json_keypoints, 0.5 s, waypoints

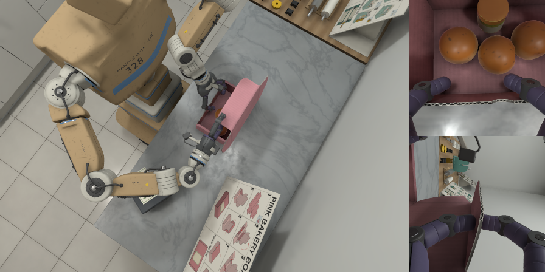R 464 -47 226, -4 100 0, -10 0 99, 0, tips 0 -8 129, 0 8 131. L 396 35 59, 51 1 -86, 2 -100 0, 60, tips 0 39 138, 0 -38 139. Base. Camera 533 -279 1068, -10 16 -98, 84 55 0
{"right": {"points": [469.3, -167.3, 225.9, 465.3, -47.4, 216.0, 463.3, -47.5, 235.9], "thumb": [0.0, -8.1, 129.0], "index": [0.0, 8.1, 131.4]}, "left": {"points": [335.6, 33.8, 162.1, 397.1, -4.5, 58.5, 395.5, 75.2, 58.6], "thumb": [0.0, 38.6, 138.1], "index": [0.0, -37.7, 138.6]}, "base": [0.0, 0.0, 0.000]}

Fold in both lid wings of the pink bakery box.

{"right": {"points": [491.3, -166.2, 196.4, 480.2, -47.9, 177.0, 466.6, -48.4, 191.7], "thumb": [0.0, 1.8, 121.7], "index": [0.0, -12.3, 115.1]}, "left": {"points": [335.3, 33.8, 162.2, 396.8, -4.7, 58.7, 395.1, 75.2, 58.8], "thumb": [0.0, 38.3, 138.5], "index": [0.0, -37.3, 138.8]}}
